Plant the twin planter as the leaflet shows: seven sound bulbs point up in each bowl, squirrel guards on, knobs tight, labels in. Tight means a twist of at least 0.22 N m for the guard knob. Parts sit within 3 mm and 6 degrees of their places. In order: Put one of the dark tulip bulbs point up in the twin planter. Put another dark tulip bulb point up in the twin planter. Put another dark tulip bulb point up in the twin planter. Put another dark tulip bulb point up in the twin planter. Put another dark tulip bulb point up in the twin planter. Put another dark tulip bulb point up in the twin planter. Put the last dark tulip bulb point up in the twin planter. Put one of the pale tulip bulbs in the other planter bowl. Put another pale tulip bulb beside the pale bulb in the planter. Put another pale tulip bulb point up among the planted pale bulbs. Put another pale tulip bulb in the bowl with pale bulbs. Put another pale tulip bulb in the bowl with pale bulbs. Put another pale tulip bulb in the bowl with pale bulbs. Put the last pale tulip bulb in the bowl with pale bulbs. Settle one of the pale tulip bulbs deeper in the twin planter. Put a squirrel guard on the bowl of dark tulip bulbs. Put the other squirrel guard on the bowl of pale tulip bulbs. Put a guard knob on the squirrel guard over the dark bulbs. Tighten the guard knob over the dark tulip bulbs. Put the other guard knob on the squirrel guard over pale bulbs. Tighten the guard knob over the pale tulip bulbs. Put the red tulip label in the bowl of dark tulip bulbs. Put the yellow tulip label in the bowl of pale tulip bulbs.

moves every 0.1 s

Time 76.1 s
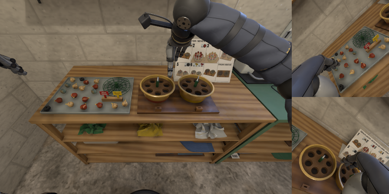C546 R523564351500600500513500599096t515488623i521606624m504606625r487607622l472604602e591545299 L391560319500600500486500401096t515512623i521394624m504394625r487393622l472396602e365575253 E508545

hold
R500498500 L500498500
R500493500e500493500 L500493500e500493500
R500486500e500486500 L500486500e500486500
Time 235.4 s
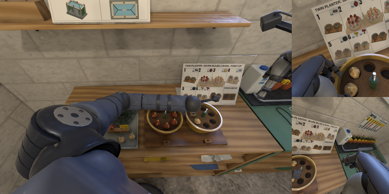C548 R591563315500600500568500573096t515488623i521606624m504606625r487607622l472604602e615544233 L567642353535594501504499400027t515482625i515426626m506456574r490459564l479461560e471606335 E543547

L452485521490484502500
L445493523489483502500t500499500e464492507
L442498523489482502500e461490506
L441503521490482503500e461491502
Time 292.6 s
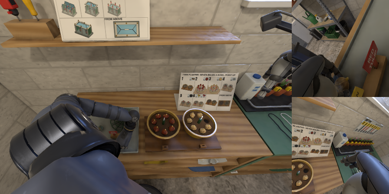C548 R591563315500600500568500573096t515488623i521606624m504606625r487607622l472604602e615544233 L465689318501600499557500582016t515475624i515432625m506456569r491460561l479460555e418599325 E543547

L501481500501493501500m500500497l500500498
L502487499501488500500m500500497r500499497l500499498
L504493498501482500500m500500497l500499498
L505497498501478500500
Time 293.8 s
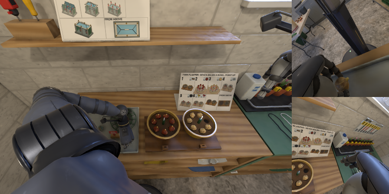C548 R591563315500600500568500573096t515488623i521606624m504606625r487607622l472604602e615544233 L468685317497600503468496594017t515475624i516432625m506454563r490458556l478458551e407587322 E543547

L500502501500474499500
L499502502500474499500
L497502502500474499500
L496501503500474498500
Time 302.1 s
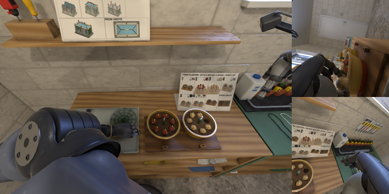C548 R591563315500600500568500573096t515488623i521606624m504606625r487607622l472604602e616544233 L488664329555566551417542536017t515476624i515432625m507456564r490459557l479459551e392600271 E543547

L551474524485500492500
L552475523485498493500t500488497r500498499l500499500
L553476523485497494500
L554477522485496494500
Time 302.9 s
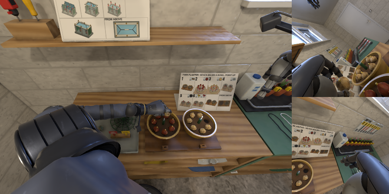C548 R591563315500600500568500573096t515488623i521606624m504606625r487607622l472604602e615544233 L533645347562574527423563503017t515475624i515432625m507455562r490457556l478458551e411603315 E543547

L545486513489492500500
L544488512488492501500
L545489511488491502500
L550490510487489503500
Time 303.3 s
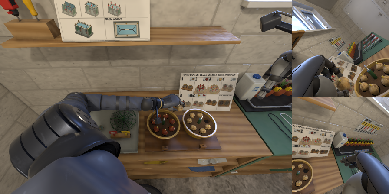C548 R591563315500600500568500573096t515488623i521606624m504606625r487607622l472604602e616544233 L552641352557579521423561482017t515475624i515432625m507455562r490457556l478458551e428601330 E543547

L555491509484488505500e558494529
L560495507482487507500e566494525
L561500506481485509500
L558508502481485510500
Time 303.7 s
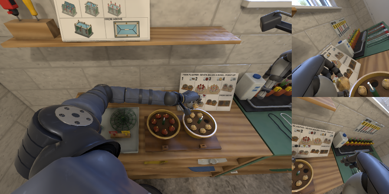C548 R591563315500600500568500573096t515488623i521606624m504606625r487607622l472604602e615544233 L576639356546588509424544452017t515475624i515432625m507455562r490457556l478458551e455599340 E543547

L554516499481486511500
L548527496481487510500
L541535494481488509500
L530542494484490507500
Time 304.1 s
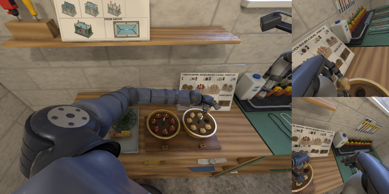C548 R591563315500600500568500573096t515488623i521606624m504606625r487607622l472604602e615544233 L596650354532594490431516429017t515475624i515432625m507455562r490457556l478458551e483601336 E543547

L520543495488492505500
L510539496493495503500e524507484
L504530498496497501500
L501517500
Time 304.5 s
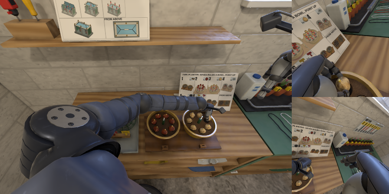C548 R591563315500600500568500573096t515488623i521606624m504606625r487607622l472604602e615544233 L602666352528594480437502423017t515475624i515432625m507455562r490457556l478458551e495603329 E543547

L499506500
hold
hold
L499505500497500502500
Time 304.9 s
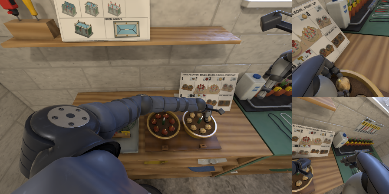C548 R591563315500600500568500573096t515488623i521606624m504606625r487607622l472604602e615544233 L602668352528594479437502422017t515475624i515432625m507455562r490457556l478458551e496604328 E543547

L499509501495500503500
L500509501
L500507501499500501500
L499504500
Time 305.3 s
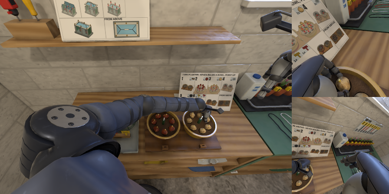C548 R591563315500600500568500573096t515488623i521606624m504606625r487607622l472604602e615544233 L602671352526593475437497422017t515475624i515432625m507455562r490457556l478458551e498604327 E543547

hold
hold
L500500499
Lt502491498i501508498
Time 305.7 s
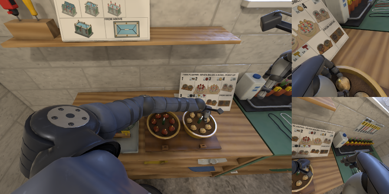C548 R591563315500600500568500573096t515488623i521606624m504606625r487607622l472604602e615544233 L602672352525593475437496422017t515475624i515432625m507455562r490457556l478458551e498604327 E543547

Lt500497500i500503500
L500500500t500501500i500499500
Lt499502500i500498500
Lt500503500i500496500
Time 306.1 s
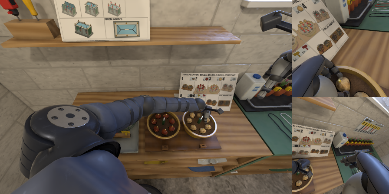C548 R591563315500600500568500573096t515488623i521606624m504606625r487607622l472604602e615544233 L602672352525593475437497422020t515478625i515430625m507455562r490457556l478458551e498604327 E543547

Lt500503500
Li500497500
Li500497500
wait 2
L500498500
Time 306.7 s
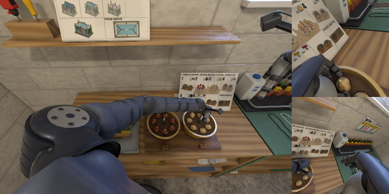C548 R591563315500600500568500573096t515488623i521606624m504606625r487607622l472604602e615544233 L602672352525593475437496422024t515480625i515427625m507455562r490457556l478458551e498604327 E543547

L500489500
L500478500m500501503r500501502l500501501
L500473500m500501506r500504504l501502505
L500473500r500501505l500501503
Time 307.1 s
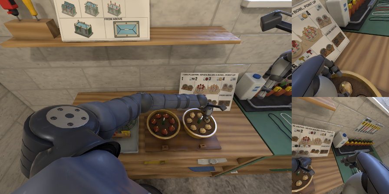C548 R591563315500600500568500573096t515488623i521606624m504606625r487607622l472604602e615544233 L602663352526593475437497422024t515480625i515426625m507457567r490459559l478460554e496602330 E543547

L500473500m500500506r500501503l501501505
L500474500m500500506r500499504l501501504
L500484500
L500495500r500500503l500500502
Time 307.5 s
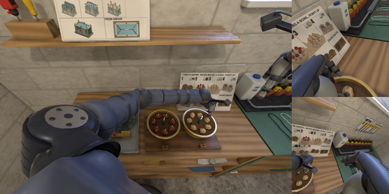C548 R591563315500600500568500573096t515488623i521606624m504606625r487607622l472604602e615544233 L602654352525593475437497422024t515480625i515426625m507457573r490459564l479461558e494599333 E543547

Lm500500501r500500502
Ll500500501
L500499499t501504500i500496500r500501501e500496502
L498496496501505501500i500495500r500501501
L496492494503510501500t500504500
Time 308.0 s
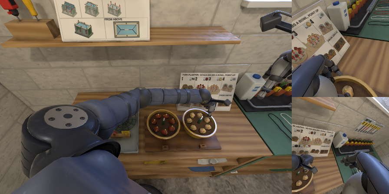C548 R591563315500600500568500573096t515488623i521606624m504606625r487607622l472604602e615544233 L601654351524594475435497424028t515483625i515423625m507457574r490460565l479461559e494598333 E543547

L493494489505515501500
L491498484505518501500
L488503481505521502500
L487506479506523502500
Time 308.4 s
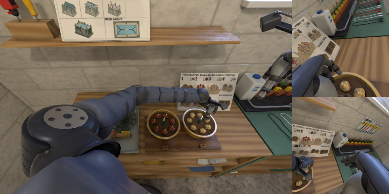C548 R591563315500600500568500573096t515488623i521606624m504606625r487607622l472604602e615544233 L597653345516596477418500443031t515485625i515421625m507457574r490460566l479461559e489597336 E543547

L486509478507523502500
L487511477506523502500
L488513479506521502500
L490514482505520502500
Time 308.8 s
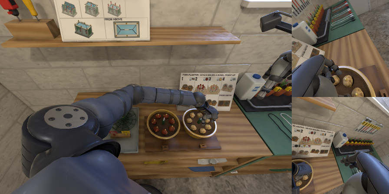C548 R591563315500600500568500573096t515488623i521606624m504606625r487607622l472604602e615544233 L591658336507598483404502473031t515485625i515421625m507457574r490460566l479461559e486598337 E543547

L492515487504516502500
L494515492503513501500
L497510495502507500500e502499501
L499503498501502500500e501498501
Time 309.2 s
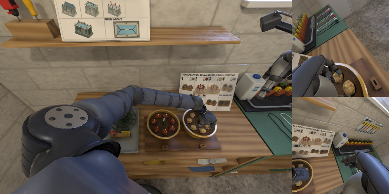C548 R591563315500600500568500573096t515488623i521606624m504606625r487607622l472604602e615544233 L589663332502599487400501492031t515485625i515421625m507457574r490460566l479461559e486598337 E543547

hold
hold
L500509500500501500500
L500518501
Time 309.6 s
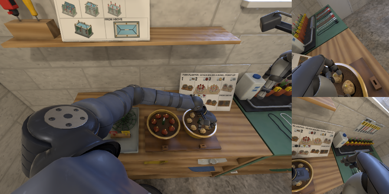C548 R591563315500600500568500573096t515488623i521606624m504606625r487607622l472604602e615544233 L589665332502599488400501493031t515485625i515421625m507457574r490460566l479461559e486598337 E543547

L500521500
L500517500
L499510500
hold
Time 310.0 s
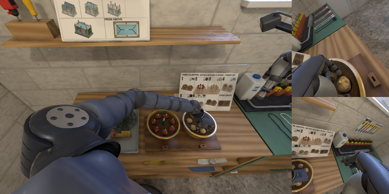C548 R591563315500600500568500573096t515488623i521606624m504606625r487607622l472604602e615544233 L588672332502599487400501493031t515485625i515421625m507457574r490460566l479461559e487601334 E543547

hold
L500500500
Lt500494500i500504500
Li500505500
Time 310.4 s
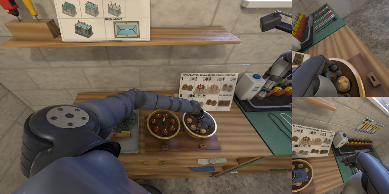C548 R591563315500600500568500573096t515488623i521606624m504606625r487607622l472604602e615544233 L588672333502599488400501493028t515482625i515423625m507457574r490460566l479461559e487602334 E543547

Lt500494500
Lt500495500i500505500
Lt500495500i500505500
Lt500496500i500505500
